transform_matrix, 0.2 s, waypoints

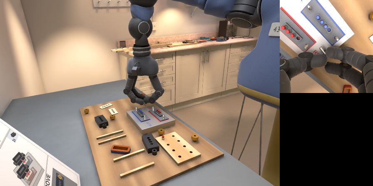R 545 -230 52, 0 -3 -100, 75 -67 2, 0, tips 0 -10 158, 15 8 160, -15 8 160. Camera 749 333 319, -30 -88 -36, -94 34 -6
matrix: 0.666 0.746 0.000 0.545 0.745 -0.666 -0.026 -0.230 -0.019 0.018 -1.000 0.052; gripper: 0.000; thumb: 0.000 -0.010 0.158; index: 0.015 0.008 0.160; middle: -0.015 0.008 0.160

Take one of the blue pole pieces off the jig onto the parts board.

matrix: 0.728 0.685 -0.026 0.541 0.679 -0.726 -0.109 -0.205 -0.094 0.062 -0.994 0.060; thumb: 0.000 -0.009 0.157; index: 0.015 0.006 0.159; middle: -0.015 0.007 0.159
